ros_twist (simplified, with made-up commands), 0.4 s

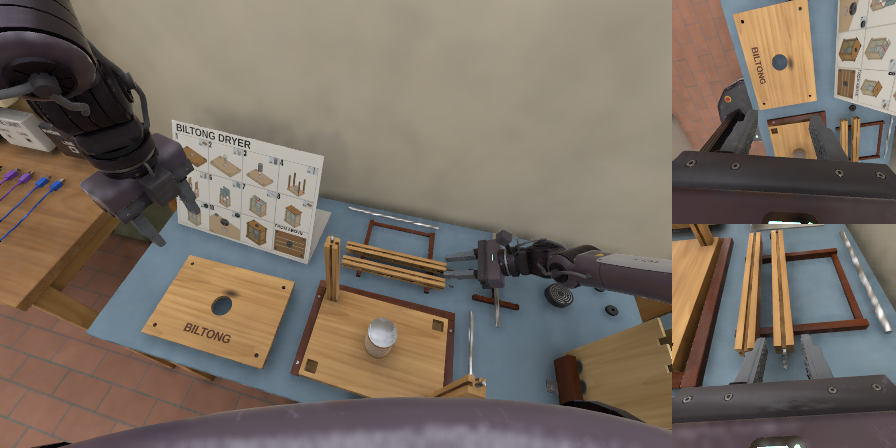R 477 -325 42, 27 77 -58, 94 -33 0, 39. L 415 219 373, -1 0 -100, 82 -57 -1, 59. Base. Head -4 54. Camera 128 -6 742, 58 -4 -81, -7 -100 0

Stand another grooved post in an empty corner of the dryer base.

right_twist: {linear: {x: 0.016, y: 0.048, z: -0.035}, angular: {x: 0.01, y: 0.01, z: 0.00}}
right_gripper: {position: 0.039}
left_twist: {linear: {x: 0.000, y: 0.000, z: 0.000}, angular: {x: 0.00, y: 0.00, z: 0.00}}
left_gripper: {position: 0.059}
cmd_vel: {linear: {x: 0.000, y: 0.000}, angular: {z: 0.000}}
head: {pan: 0.00, tilt: 0.00}
